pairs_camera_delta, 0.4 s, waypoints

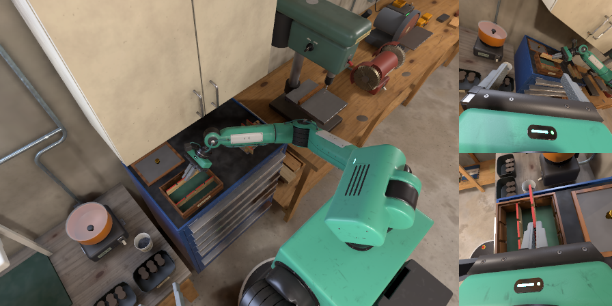R -183 103 1190, -55 79 28, -67 -61 42, 4. L -199 411 795, -33 -59 74, 83 -55 -8, 110. Base. Camera 1134, -1 -56 -83

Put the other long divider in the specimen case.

R: position x=-2 y=+2 z=+6 rotation rx=+0.0 ry=+0.5 rz=-0.3 grip=-4 | L: position x=+0 y=+0 z=+0 rotation rx=+0.0 ry=-0.1 rz=+0.0 | base forward=+0 left=+0 turn_left=+0.0
